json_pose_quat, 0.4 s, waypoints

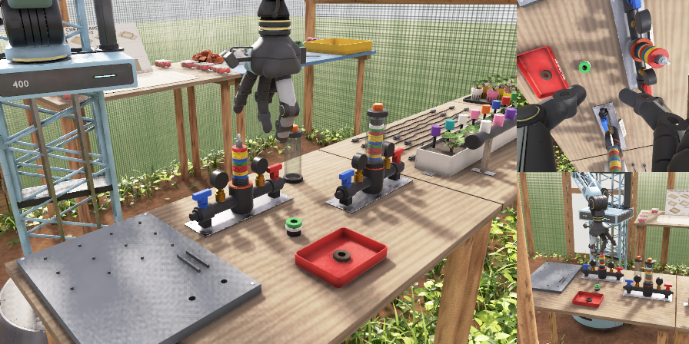R 684 391 208, -1 -1 -100, -100 6 1, 44, tips 0 -35 176, 30 124 157, 0 32 178, -30 125 157. Camera 1447 -19 459, -83 41 -37, 45 89 -2
{"arm": {"position": [0.684, 0.391, 0.208], "rotation": [0.007, 0.687, -0.727, -0.001], "gripper": 0.044, "thumb": [0.000, -0.035, 0.176], "index": [0.030, 0.124, 0.157], "middle": [0.000, 0.032, 0.178], "ring": [-0.030, 0.125, 0.157]}}

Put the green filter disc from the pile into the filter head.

{"arm": {"position": [0.725, 0.406, 0.135], "rotation": [0.005, 0.532, -0.847, 0.003], "gripper": 0.045, "thumb": [0.000, -0.036, 0.176], "index": [0.030, 0.124, 0.158], "middle": [0.000, 0.032, 0.177], "ring": [-0.030, 0.125, 0.156]}}
